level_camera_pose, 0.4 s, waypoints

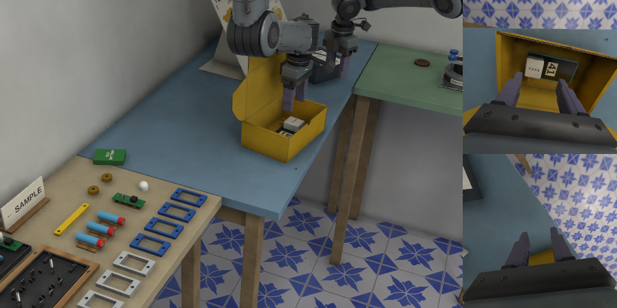R 348 782 1681, 0 100 0, 65 0 -76, 40. L 208 806 1520, 1 100 0, -54 1 -84, 64. Base. Camera 913, 2 54 84, 100 -4 0
R587695670500600500565500424040 L552702630501600500446501416064 B500500500

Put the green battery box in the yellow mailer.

R587696670 L533698597500600500458500409064
